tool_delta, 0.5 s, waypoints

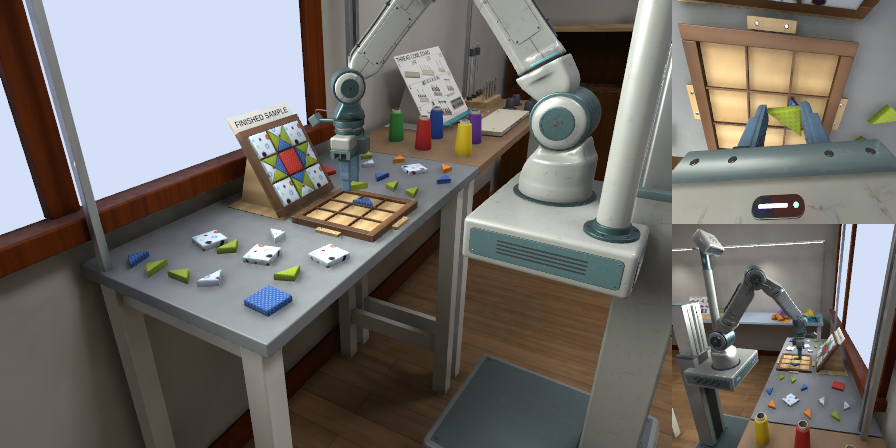R 18 391 1093, 0 100 0, 39 0 92, 38. Base. Camera 1300, -2 41 91, 100 4 0

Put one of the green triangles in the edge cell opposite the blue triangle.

R475403514500500435490 B500500500
